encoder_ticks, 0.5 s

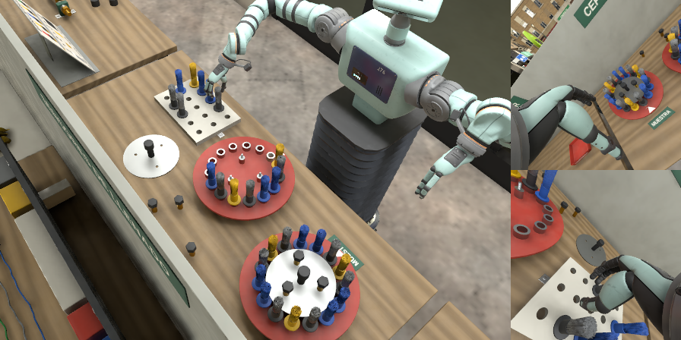R joints 4 82 -8 119 75 -69 62, 419 -411 164, 0 0 -100, 100 -9 0, 35, tips 12 16 104, 20 63 105, 6 63 105. L joints -5 102 46 109 133 -106 60, 360 420 459, 0 0 -100, -100 0 0, 81, tips 13 10 103, 18 -89 104, 3 -90 105. Torso joints 339. Base. Camera 1099 582 1291, -40 -44 -80, -78 63 4
2098,2982,1956,3397,2904,1259,2752,35,12,16,104,20,63,105,6,63,105,1987,3206,2574,3285,3562,837,2725,81,13,10,103,18,-89,104,3,-90,105,339,0,0,2048

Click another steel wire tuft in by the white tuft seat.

1875,3026,2121,3405,2888,1337,2743,35,12,16,104,20,64,105,6,64,105,1987,3208,2575,3284,3563,837,2726,81,13,10,103,18,-89,104,3,-90,105,338,0,0,2048
